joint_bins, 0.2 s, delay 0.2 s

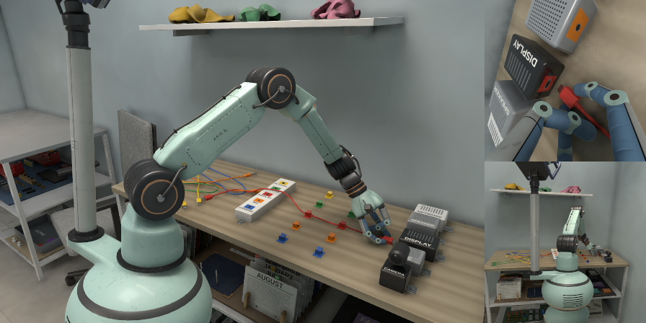R joints 26 44 91 -65 36 -60, 462 -410 20, -1 -65 -76, 1 76 -65, 33, tips 0 28 102, 20 11 146, -20 10 146. Torso joints 228. Base. Camera -478 -604 622, 73 57 -37, 60 -80 -3

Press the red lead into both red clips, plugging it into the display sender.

128 128 128 128 128 128 20 128 128 128 124 126 128 133 126 127 128 128 128 128
